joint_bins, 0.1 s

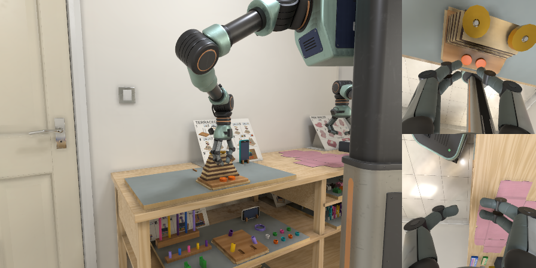R joints 4 -2 111 -2 -115 -31, 422 -229 192, 0 0 -100, 87 50 0, 35, tips 0 -26 130, 12 26 131, -12 25 131. L joints -42 57 121 42 -69 154, 239 392 119, 0 0 -100, 58 -81 0, 27, tips 0 23 145, 12 -21 147, -12 -21 147. Torso joints 870. Base. Camera -700 543 326, 99 -6 -10, -7 -100 -2

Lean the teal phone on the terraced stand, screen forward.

128 128 128 128 128 128 70 128 128 128 128 128 128 128 128 128 132 131 132 131 123 104 59 128 128 128 128 128 128 128 128 128 128 128 128 128
